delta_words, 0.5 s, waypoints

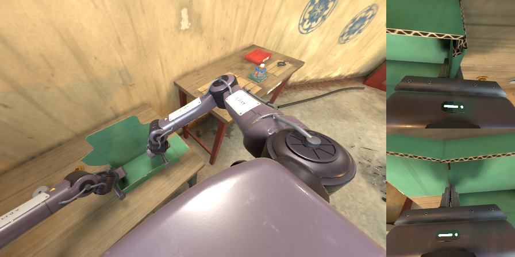R -197 666 341, -25 91 33, -80 0 -60, 3. L -393 679 212, -31 86 40, -79 0 -61, 9. Base. Head -38 53. Camera 707, 0 80 60, 100 0 0

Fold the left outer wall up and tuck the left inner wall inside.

R right 0 tipaway 0 open 3 L right 2 down 18 tipright 1 close 1 B500500500
